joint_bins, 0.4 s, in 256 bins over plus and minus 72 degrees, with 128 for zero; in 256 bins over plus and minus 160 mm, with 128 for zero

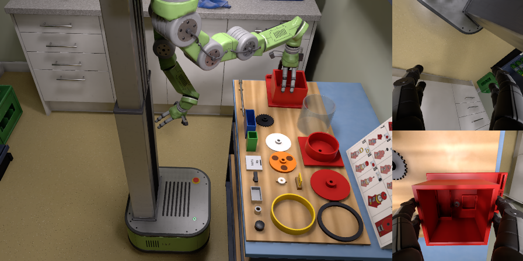R joints -38 38 30 22 35 -108 -15, 533 163 956, 0 1 -100, 3 100 1, 126, tips 19 -80 143, 18 75 145, -18 75 146, -18 -81 143. L joints -3 -31 20 39 147 66 -152, -2 257 590, -44 24 -87, -80 -55 25, 126, tips 18 74 147, 18 -74 147, -18 -74 147, -18 74 147. Torso joints 826. Base. Camera 161 -1186 1939, -1 71 -70, 100 3 1

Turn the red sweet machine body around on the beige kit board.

128 128 128 128 128 128 128 255 128 121 125 128 135 125 128 136 124 128 119 122 128 128 128 128 128 128 128 255 128 128 128 128 128 128 128 128 128 128 128 128 128 128 128 128
